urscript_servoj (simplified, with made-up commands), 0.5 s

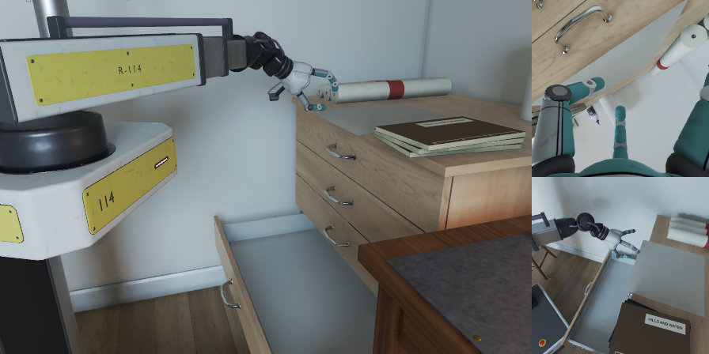R joints -73 70 70 -40 -45 27, 381 687 914, 64 54 -54, 13 61 78, 106, tips 0 -34 146, 97 56 127, -31 18 147. Torso joints 566. Camera 462 -471 1100, -20 91 -35, 98 21 -2
servoj([-1.2680, 0.070, 0.070, -0.6993, -0.7797, 0.4740])
rq_move(65)
set_thumb([0.000, -0.034, 0.146])
set_index([0.097, 0.056, 0.127])
set_middle([-0.031, 0.018, 0.147])
set_torso([0.566])

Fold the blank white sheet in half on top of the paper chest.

servoj([-1.2708, 0.068, 0.068, -0.7243, -0.7682, 0.4937])
rq_move(66)
set_torso([0.508])
